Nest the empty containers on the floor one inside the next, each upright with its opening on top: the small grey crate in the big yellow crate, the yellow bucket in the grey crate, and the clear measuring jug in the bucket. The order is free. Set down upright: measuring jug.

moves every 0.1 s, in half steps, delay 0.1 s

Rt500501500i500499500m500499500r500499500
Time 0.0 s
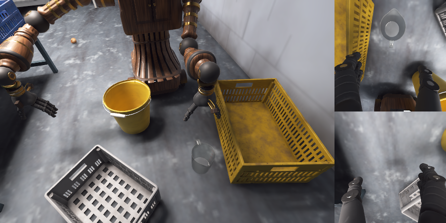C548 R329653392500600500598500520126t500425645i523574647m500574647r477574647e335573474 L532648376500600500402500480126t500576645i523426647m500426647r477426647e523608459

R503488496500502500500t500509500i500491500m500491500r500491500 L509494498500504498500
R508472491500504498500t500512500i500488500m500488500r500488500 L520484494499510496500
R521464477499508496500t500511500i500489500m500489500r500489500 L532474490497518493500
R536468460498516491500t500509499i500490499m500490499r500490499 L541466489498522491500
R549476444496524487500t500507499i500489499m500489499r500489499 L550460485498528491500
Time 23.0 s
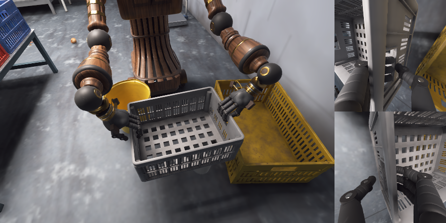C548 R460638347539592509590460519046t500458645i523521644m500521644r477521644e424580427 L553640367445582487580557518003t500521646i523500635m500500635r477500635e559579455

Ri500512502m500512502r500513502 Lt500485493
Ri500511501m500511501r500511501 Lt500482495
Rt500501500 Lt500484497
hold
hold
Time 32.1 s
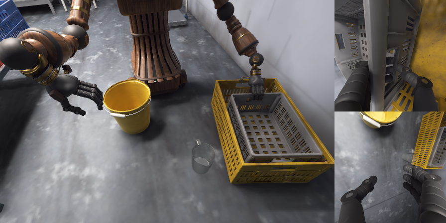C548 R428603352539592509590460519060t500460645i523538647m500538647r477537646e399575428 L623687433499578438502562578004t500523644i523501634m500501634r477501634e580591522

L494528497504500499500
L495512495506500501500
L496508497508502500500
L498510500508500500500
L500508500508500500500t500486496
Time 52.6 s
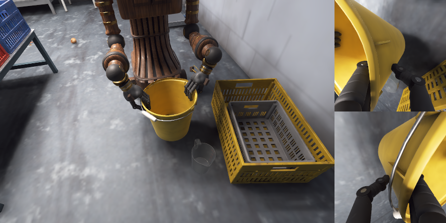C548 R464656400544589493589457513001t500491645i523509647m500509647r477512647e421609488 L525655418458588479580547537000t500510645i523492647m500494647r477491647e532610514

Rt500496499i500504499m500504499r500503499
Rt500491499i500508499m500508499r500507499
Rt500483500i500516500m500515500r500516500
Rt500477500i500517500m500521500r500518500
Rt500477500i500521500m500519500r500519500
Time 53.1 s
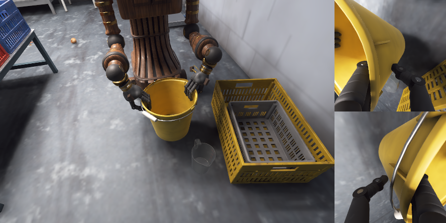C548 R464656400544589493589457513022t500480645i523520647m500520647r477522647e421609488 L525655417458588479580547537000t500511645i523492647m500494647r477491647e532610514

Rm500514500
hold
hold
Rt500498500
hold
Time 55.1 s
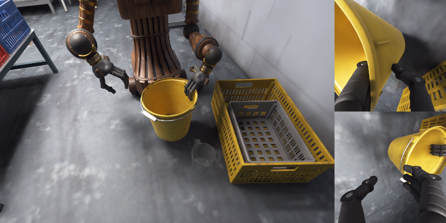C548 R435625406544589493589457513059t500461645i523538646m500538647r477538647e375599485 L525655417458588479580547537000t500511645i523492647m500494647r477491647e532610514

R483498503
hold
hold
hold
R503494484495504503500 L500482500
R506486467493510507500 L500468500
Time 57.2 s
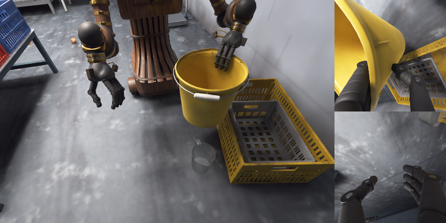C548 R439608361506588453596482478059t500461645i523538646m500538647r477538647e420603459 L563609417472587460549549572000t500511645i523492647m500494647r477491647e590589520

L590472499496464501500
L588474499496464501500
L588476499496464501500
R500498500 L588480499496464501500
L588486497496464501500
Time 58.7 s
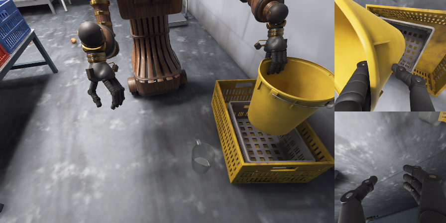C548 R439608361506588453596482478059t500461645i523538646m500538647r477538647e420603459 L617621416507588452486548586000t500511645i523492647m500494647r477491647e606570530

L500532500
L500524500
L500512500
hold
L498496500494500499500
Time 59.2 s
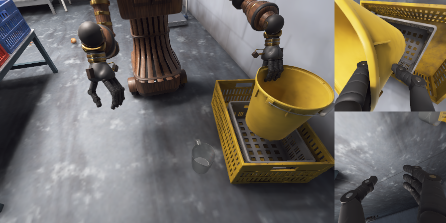C548 R439608361506588453596482478059t500461645i523538646m500538647r477538647e420603459 L617629416507587452486548586000t500511645i523492647m500494647r477491647e602575529

hold
L500498500494500499500
L500496500
hold
L500496500494500499500
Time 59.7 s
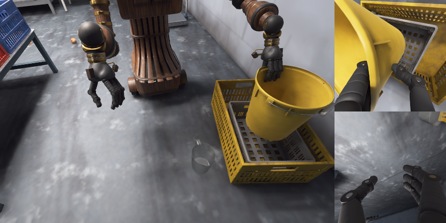C548 R439608361506588453596482478059t500461645i523538646m500538647r477538647e420603459 L617629416507587451486550586000t500511645i523492647m500494647r477491647e602575530

L500496500
L500504498
L501516496496500497500
L503532496
L503542496496500497500
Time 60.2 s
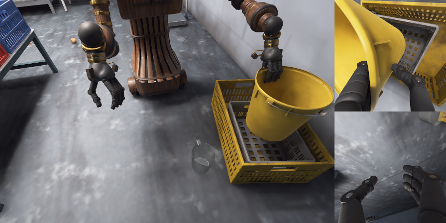C548 R439608361506588453596482478059t500461645i523538646m500538647r477538647e420603459 L617632416508587450487550585000t500511645i523492647m500494647r477491647e600578529

L503550496496500497500
L500558498
L500566500
L500568500
L500564500
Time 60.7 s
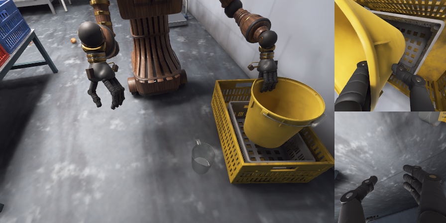C548 R439608361506588453596482478059t500461645i523538646m500538647r477538647e420603459 L618649415508587451487550586000t500511645i523492647m500494647r477491647e590588525

L500560502
L500556502
L500550500
L500542500500500498500
L500538500504500499500
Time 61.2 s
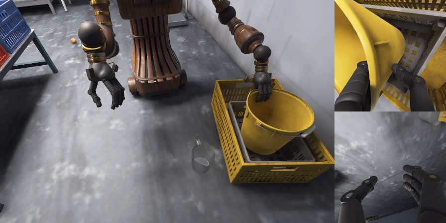C548 R439608361506588453596482478059t500461645i523538646m500538647r477538647e420603459 L618665415508587451487550586000t500511645i523492647m500494647r477491647e583594521

L498532498504498501500
L500524498506498501500
L500514498506500501500
L500512500504500501500
L500510502502500500500
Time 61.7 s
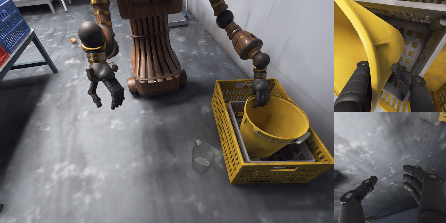C548 R439608361506588453596482478059t500461645i523538646m500538647r477538647e420603459 L618673414508590458486543589000t500511645i523492647m500494647r477491647e580596514

hold
L500500500502500498500
hold
L498498500500500500500
L500500500502500500500t500489495i500507497m500505497r500507497
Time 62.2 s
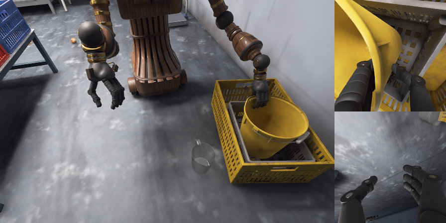C548 R439608361506588453596482478059t500461645i523538646m500538647r477538647e420603459 L618674415508591459486541590000t500511645i523492647m500494647r477492647e579596513

L500500500t500501500i500501500m500501500r500500501
Lt500502500i500499500m500498500r500498500
Lt500503500i500497500m500497500r500497500
Lt500503499i500496499m500496499r500496499
Lt500508500i500491499m500490499r500491499
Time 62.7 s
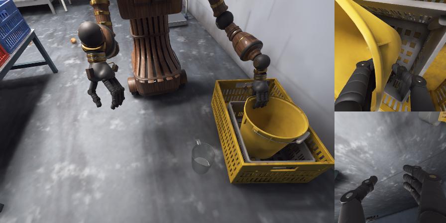C548 R439608361506588453596482478059t500461645i523538646m500538647r477538647e420603459 L618674415508591460486541590004t500513645i523490647m500492647r477489648e579596513

L500498500t500515500i500484500m500485500r500485499
Lt500522500i500480500m500478500r500480499
Lt500521500i500481500m500481501r500482500
Li500485500m500484500r500486500
Lm500490500
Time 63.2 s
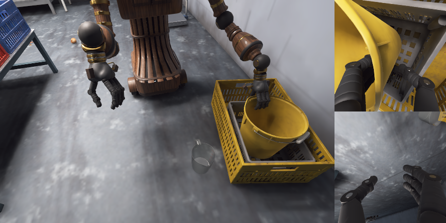C548 R439608361506588453596482478059t500461645i523538646m500538647r477538647e420603459 L618674415508591460486541590047t500534645i523468647m500469647r477468647e579596513

Li500496500
Lr500498500
hold
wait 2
L500480500t500508500i500492500m500492500r500491500
L500458500t500517500i500483500m500483500r500483500
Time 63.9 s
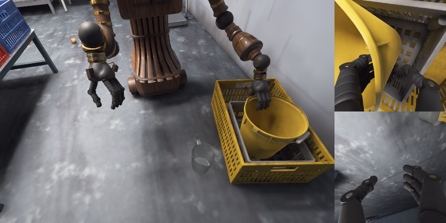C548 R439608361506588453596482478059t500461645i523538646m500538647r477538647e420603459 L618674415508591460486540590060t500540645i523462647m500462647r477462647e580596513

L498440500t500522500i500479500m500476500r500476500
L496428497500498502500t500528500i500473500m500473500r500473500
L488414489499494504500t500524499i500481500m500478499r500478499
L475408481499490506500t500516500m500487499r500487499
L459414470500484510500i500493500
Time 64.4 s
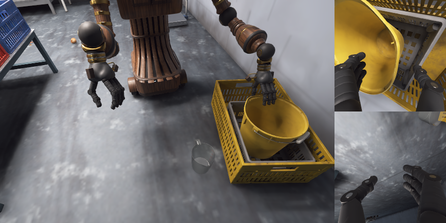C548 R439608361506588453596482478059t500461645i523538646m500538647r477538647e420603459 L616654413507591460483541590124t500571645i523431647m500429647r477429647e586592518

L443426458500476512500t500503500i500496499
L433446448499470514500
L425466443499468516500
L424484441499468518500
L423496443499468518500
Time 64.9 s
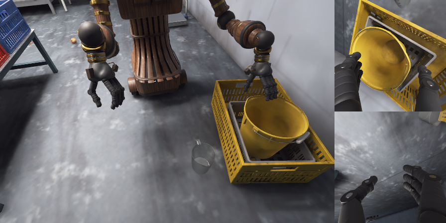C548 R439608361506588453596482478059t500461645i523538646m500538647r477538647e420603459 L599639400506592461456537581126t500575645i523426646m500426646r477426646e575598504

L423504443499468518500
L422510442499468518500
L422512442499468516500
L423514443499468516500
L423514443499468516500
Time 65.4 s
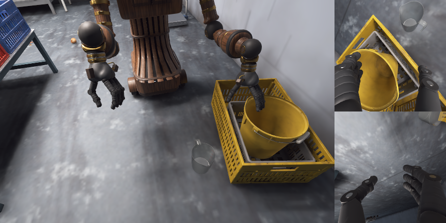C548 R439608361506588453596482478059t500461645i523538646m500538647r477538647e420603459 L577641384502592461427528563126t500576645i523426646m500426646r477426646e555602488

L423514443499466516500
L423512443499466518500
L423514443499468518500
L425516445499470516500
L429516448499470516500
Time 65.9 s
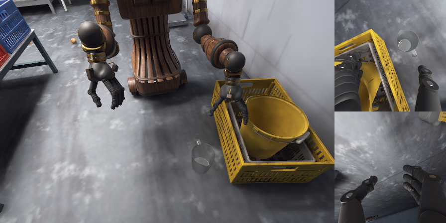C548 R439608361506588453596482478059t500461645i523538646m500538647r477538647e420603459 L556646368499592461408515537126t500576645i523426646m500426646r477426646e538598474

L434516451497472514500
L441516456498474512500
L448518462498478512500
L455522467498482510500
L468528477498486508500
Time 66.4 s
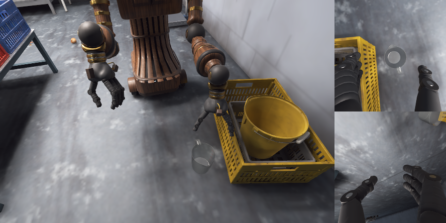C548 R439608361506588453596482478059t500461645i523538646m500538647r477538647e420603459 L540651356497592460401503513126t500576645i523426646m500426646r477426646e530592464

L480528486499492504500
L489518494500496502500
L496504497
hold
hold
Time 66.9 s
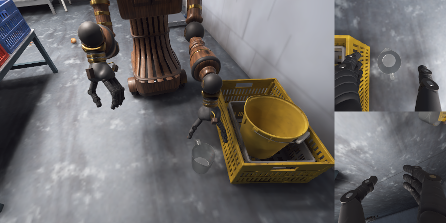C548 R439608361506588453596482478059t500461645i523538646m500538647r477538647e420603459 L536656353497591459400500507126t500576645i523426646m500426646r477426646e529590461

R500500500
R500508500e500508500 L500508500e500508500
R500522500e500524500 L500522500e500522500
R500536500e500536500 L500538500e500536500
R500548500e499542504 L500548500e502540498
R500550500e499544504 L500548500e502540498
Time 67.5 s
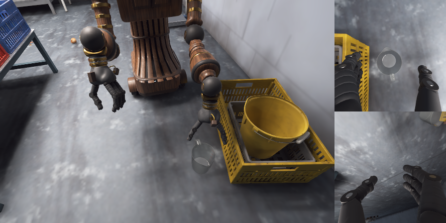C548 R439614361506588453596482478059t500461645i523538646m500538647r477538647e420609459 L536662353497591459400500507126t500576645i523426646m500426646r477426646e529596461

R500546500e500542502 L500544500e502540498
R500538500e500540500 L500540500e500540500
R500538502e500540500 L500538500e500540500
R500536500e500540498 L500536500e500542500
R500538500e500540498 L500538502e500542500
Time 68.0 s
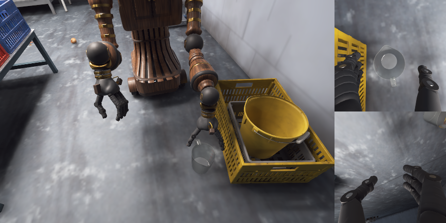C548 R439626361506588453596482478059t500461645i523538646m500538647r477538647e420621460 L536674353497591459400500507126t500576645i523426646m500426646r477426646e530608461

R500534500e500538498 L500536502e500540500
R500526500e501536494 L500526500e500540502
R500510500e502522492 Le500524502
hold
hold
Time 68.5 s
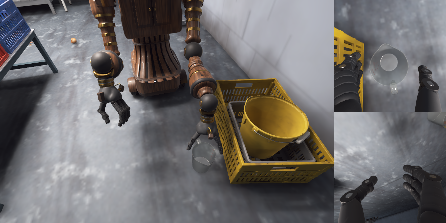C548 R439633361506588453596482478059t500461645i523538646m500538647r477538647e420628458 L536681353497591459400500507126t500576645i523426646m500426646r477426646e529615461

hold
hold
L507500516504500501500
L514500531508500500500
L519500540510500500500
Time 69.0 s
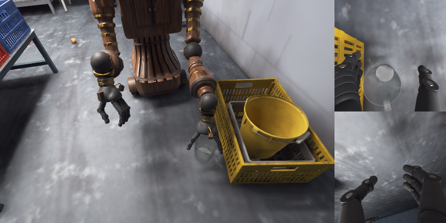C548 R439633361506588453596482478059t500461645i523538646m500538647r477538647e420628459 L537681356497592461400500507126t500576645i523426646m500426646r477426646e530617463

L518498542510500500500
L519500540509500498500
L516500534509500498500
L509500518
L503500507
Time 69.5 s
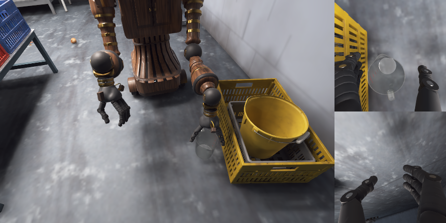C548 R439633361506588453596482478059t500461645i523538646m500538647r477538647e420628459 L541681366498595469400500507126t500576645i523426646m500426646r477426646e531620469

hold
L500498500
L500498502
L504502519
L509510536500498500500
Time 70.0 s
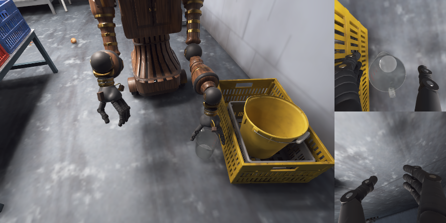C548 R439633361506588453596482478059t500461645i523538646m500538647r477538647e420628459 L542681367498595469400500507126t500576645i523426646m500426646r477426646e531622470

L511526539
L510540531
L507548518
L503548507
L500540502
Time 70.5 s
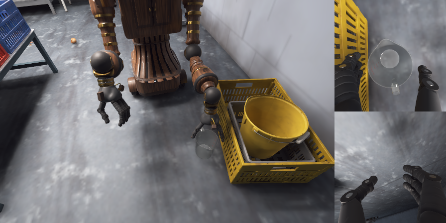C548 R439633361506588453596482478059t500461645i523538646m500538647r477538647e420628459 L544690374498595469400500506126t500576645i523426646m500426646r477426646e532625476

L500530500
L500516500
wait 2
Li500505500m500505500r500505500
Li500506500m500506500r500506500
Li500506500
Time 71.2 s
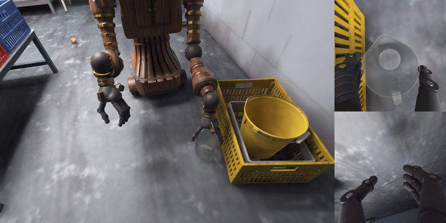C548 R439633361506588453596482478059t500461645i523538646m500538647r477538647e420628459 L544696374498595469400500506126t500576645i523431646m500431647r477431647e532625476

Li500505500m500505500r500505500
Li500506500m500505500r500505500
Li500505500m500505500r500505500
Li500505500m500505500r500505500
Li500505500m500501500r500505500
Li500505500r500505500
Li500501500r500505500
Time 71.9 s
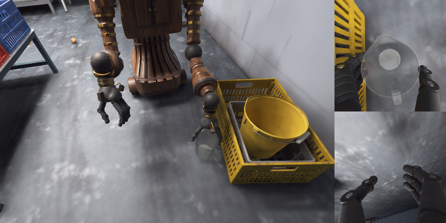C548 R439633361506588453596482478059t500461645i523538646m500538647r477538647e420628459 L544696374498595469400500506123t500577644i523440646m500436646r477441646e532625476

Lt500493503i500502501m500505501r500502501
Lt500483506i500507502m500510502r500506502
Lt500473507i500513502m500514502r500512502
Lt500473506i500515501m500516502r500515501
L498498500i500516501m500517502
L500486500t500478505i500517501m500518502r500516501
L500468500
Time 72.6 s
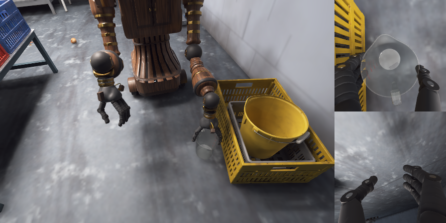C548 R439633361506588453596482478059t500461645i523538646m500538647r477538647e420628459 L544695374498595469400500506116t500570646i523440647m500437646r477440647e532625476

L500452498
L500442500
L500430500
L500418500
L500406498
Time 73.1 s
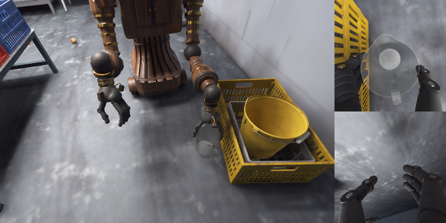C548 R439633361506588453596482478059t500461645i523538646m500538647r477538647e420628459 L544680374498595469400500506116t500571646i523441647m500437646r477441647e531625477

L500398498
L502394498
L505392497
L510392490502498500500
L516392483
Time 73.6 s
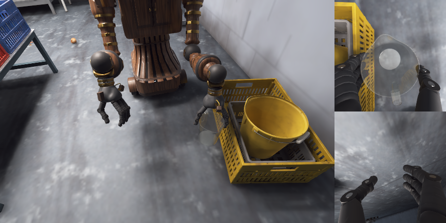C548 R439633361506588453596482478059t500461645i523538646m500538647r477538647e420628459 L545652374498595469400500506116t500571646i523441647m500437646r477441647e531622471

L527398477500496500500
L536402472500496500500
L547408466500494500500
L556416462500494500500
L566426462500494500500
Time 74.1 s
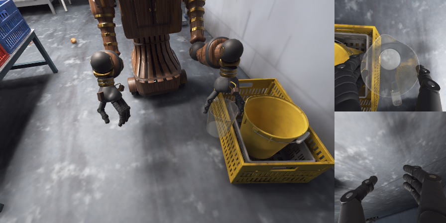C548 R439633361506588453596482478059t500461645i523538646m500538647r477538647e420628459 L554626366500595469400500502116t500571646i523441647m500437646r477441647e541610456

L576432464500492500500
L586442468500492500500
L592450475500490500500
L598458486498490500500t500479505
L601462495498490500500
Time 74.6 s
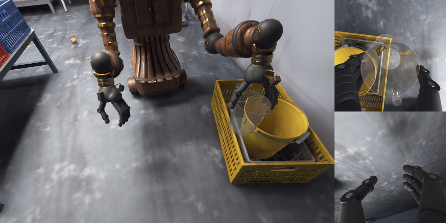C548 R439633361506588453596482478059t500461645i523538646m500538647r477538647e420628459 L577610358502595470400500494116t500571646i523441647m500437646r477441647e559595448

L602466507500490500500
L600470519500490500500
L596476533498488498500
L590482542498488498500
L578490548500490500500
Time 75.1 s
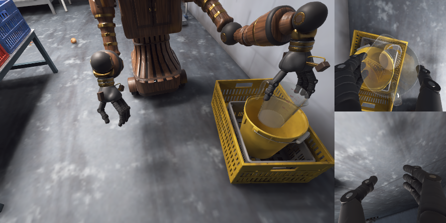C548 R439633361506588453596482478059t500461645i523538646m500538647r477538647e420628459 L604603362505595469401500484116t500571646i523441647m500437646r477441647e576588452

L567500552500492500500
L555512553500492500500
L544524549500494500500
L529536538500496500500
L519544528
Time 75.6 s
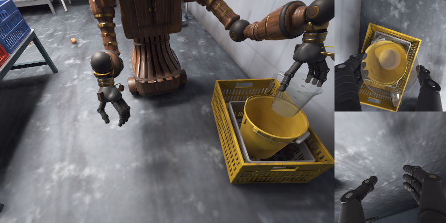C548 R439633361506588453596482478059t500461645i523538646m500538647r477538647e420628459 L620606376507595470403500477116t500571646i523441647m500437646r477441647e587592464

L511544516502498498500
L505542507
L500536502
L500528502
L500514502
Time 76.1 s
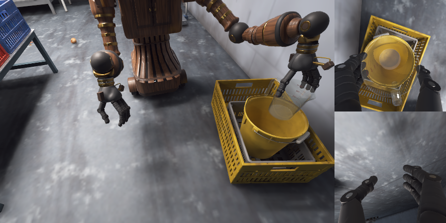C548 R439633361506588453596482478059t500461645i523538646m500538647r477538647e420628459 L622617379508595471403501476116t500571646i523441647m500437646r477441647e587597468

L500504500
hold
hold
L500512498
L501528496
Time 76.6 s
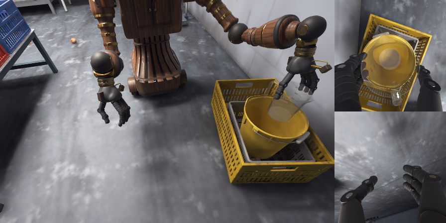C548 R439633361506588453596482478059t500461645i523538646m500538647r477538647e420628459 L622620379508595471403501476116t500571646i523441647m500437646r477441647e587597469

L499544496
L498552498
L500564500t500480505m500518502
L502572500
L500580500
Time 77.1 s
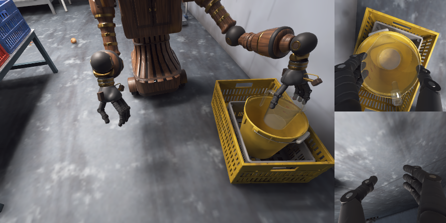C548 R439633361506588453596482478059t500461645i523538646m500538647r477538647e420628459 L622636378508595471403501476116t500571646i523441647m500437646r477441647e584602471

L500584500
L500586500498500500500
L500586500
L500582502
L500578502
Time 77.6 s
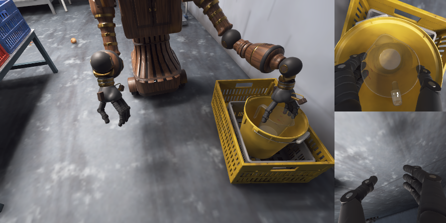C548 R439633361506588453596482478059t500461645i523538646m500538647r477538647e420628459 L622660378508595470403500476116t500572646i523441647m500437646r477441647e580606472

L500572500
L500566500
L500560500
L500554500
L500546500
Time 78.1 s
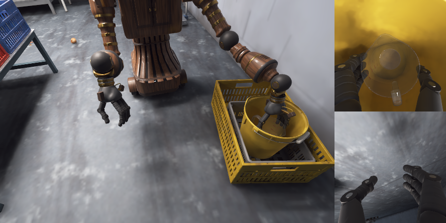C548 R439633361506588453596482478059t500461645i523538646m500538647r477538647e420628459 L622679378508595470403500476116t500572646i523441647m500437646r477441647e577606469

L500540500
L500536500
L500530500
L500524500
L500518500
